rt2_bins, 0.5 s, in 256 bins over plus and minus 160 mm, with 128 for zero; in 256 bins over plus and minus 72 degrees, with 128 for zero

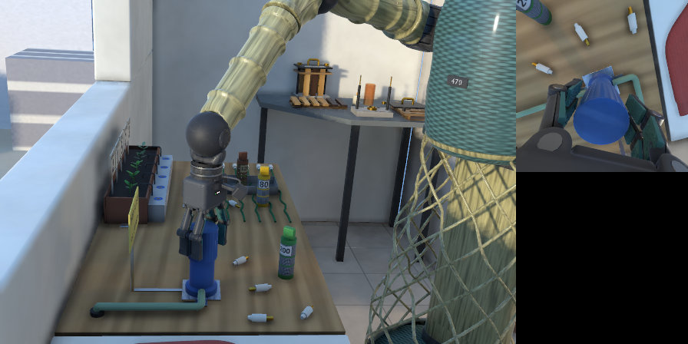R 957 -40 113, 1 0 -100, 93 36 1, 73. Camera 1538 829 633, -60 -73 -33, -78 62 6

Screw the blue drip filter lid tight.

0 128 128 128 128 128 116 153
